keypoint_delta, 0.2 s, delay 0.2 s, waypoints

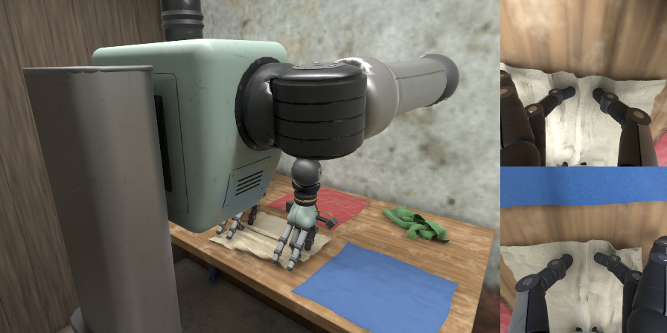R 137 502 754, 0 100 0, -67 0 -75, 29, tips 0 -24 144, 23 97 134, 0 22 146, -23 101 131. L -24 503 907, 0 100 1, 67 0 75, 23, tips 0 22 144, 23 -98 133, 0 -19 145, -23 -99 132. Base. Camera 520, -1 32 95, 100 2 0

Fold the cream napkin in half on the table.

R501500502509501509489500486t500490502i500505495m500506501r500502498 L501500501510501512488501487t500507502i500496496m500491502r500496497 B500500500
